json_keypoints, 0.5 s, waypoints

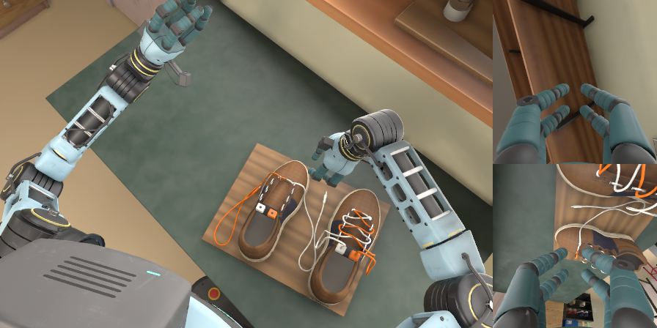R 497 -74 201, -6 32 -95, -98 -20 0, 19, tips 19 -18 131, 19 18 131, -19 18 131, -19 -18 131. L 545 229 509, 59 -51 63, 75 4 -66, 15, tips 19 16 131, 19 -16 131, -19 -16 131, -19 16 131. Base. Camera 149 -127 1025, 31 23 -92, 48 -88 -6
{"right": {"points": [504.2, -112.3, 314.2, 515.9, -70.4, 200.7, 477.4, -78.2, 200.6], "thumb": [18.6, -17.8, 131.4], "index": [18.6, 17.7, 131.3], "middle": [-18.6, 17.7, 131.3], "ring": [-18.6, -17.7, 131.3]}, "left": {"points": [474.3, 289.1, 433.1, 557.8, 229.2, 497.5, 531.5, 227.9, 520.8], "thumb": [18.6, 15.6, 131.1], "index": [18.6, -15.7, 130.9], "middle": [-18.6, -15.7, 130.9], "ring": [-18.6, 15.7, 130.9]}, "base": [0.0, 0.0, 0.000]}

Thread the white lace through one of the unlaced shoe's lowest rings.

{"right": {"points": [490.2, -119.4, 235.1, 503.3, -79.2, 121.1, 464.9, -86.5, 120.8], "thumb": [18.6, -17.5, 131.1], "index": [18.6, 17.6, 131.3], "middle": [-18.6, 17.6, 131.4], "ring": [-18.6, -17.6, 131.4]}, "left": {"points": [488.1, 271.2, 376.8, 541.0, 176.0, 430.1, 507.5, 167.6, 436.7], "thumb": [18.6, 15.8, 131.2], "index": [18.6, -16.1, 131.1], "middle": [-18.6, -16.1, 131.1], "ring": [-18.6, 16.0, 131.0]}}
